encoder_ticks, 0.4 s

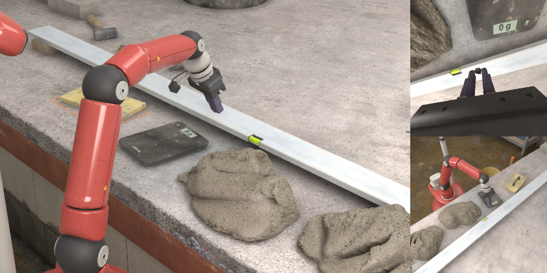R joints -28 18 -13 81 -6 59 25, 625 147 684, 41 -5 -91, 12 99 0, 16. Torso joints 116. Camera -588 -1091 1522, 60 64 -47, 73 -68 1
1733,2252,1906,2966,1975,2724,2337,16,116

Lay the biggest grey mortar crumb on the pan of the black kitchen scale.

1620,2179,1925,3097,1898,2696,2497,10,116
